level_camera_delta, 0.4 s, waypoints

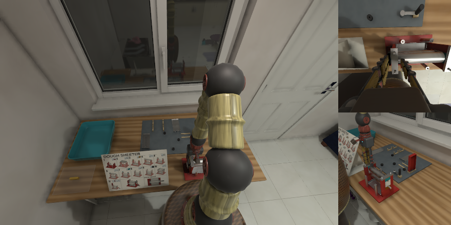R 159 918 391, 1 100 0, 100 -1 9, 38. Base. Camera 1089, 0 74 67, 100 0 0

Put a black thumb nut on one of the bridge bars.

R497473503501499501500 B500500500
